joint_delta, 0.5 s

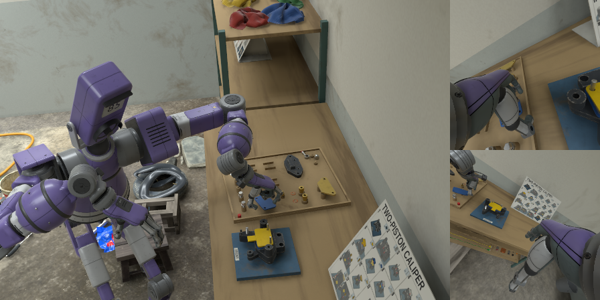R joints 130 42 -65 111 -88 81 -156, 481 -54 1089, 0 1 -100, 67 74 1, 96, tips 15 -12 123, 21 106 124, 4 106 125, -13 107 122. L joints -26 93 53 130 55 -99 118, 406 421 891, 6 -4 -100, -25 -97 2, 36, tips 15 -12 112, 15 -82 113, 6 -44 74, -10 -40 66. Torso joints 344. Base. Camera 1479 -371 2014, -71 43 -55, 56 83 -7

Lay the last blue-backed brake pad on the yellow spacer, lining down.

R499500499500499499500500 L452371530521436465438499t499500500i500501499m500500499r500500500 B500500500
